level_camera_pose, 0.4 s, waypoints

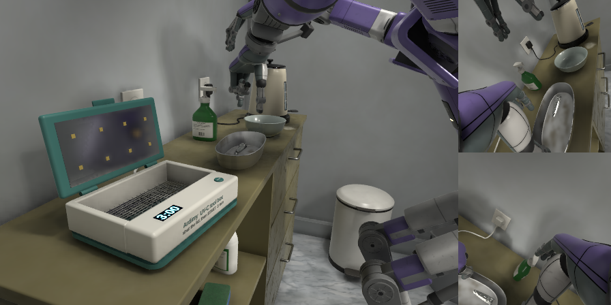R 56 -11 895, 0 100 0, -94 0 34, 96, tips 15 -12 123, 21 106 124, 4 106 125, -13 107 122. L 49 119 744, 0 100 -1, 46 -1 -89, 48, tips 15 -4 125, 15 -90 125, 6 -44 74, -10 -40 66. Camera 991, 1 30 95, 100 -2 0
R514497474500600500406500534096t500500500i500500500m500500500r500500500 L512530436500600499546499411048t500500500i500500500m500500500r500500500

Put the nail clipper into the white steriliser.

L508552457500600500536500407048
